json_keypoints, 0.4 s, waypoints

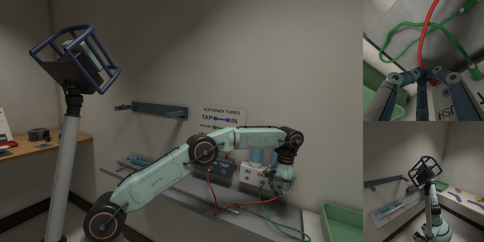R 448 -475 112, 7 -1 -100, 93 36 6, 0, tips 0 -7 147, 8 7 147, -7 0 147. Base. Camera -346 -463 542, 84 51 -19, 52 -85 4
{"arm": {"points": [440.0, -474.5, 231.7, 438.5, -478.9, 111.3, 457.4, -471.5, 112.5], "thumb": [0.0, -7.1, 147.0], "index": [8.4, 6.9, 146.8], "middle": [-6.5, 0.0, 147.0]}, "base": [0.0, 0.0, 0.000]}

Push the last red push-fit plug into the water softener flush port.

{"arm": {"points": [433.2, -472.1, 231.4, 430.3, -483.0, 109.7, 471.7, -463.4, 115.7], "thumb": [0.0, 14.8, 132.0], "index": [-17.6, -10.2, 125.9], "middle": [21.5, -13.0, 124.0]}, "base": [-0.1, 0.0, 0.000]}
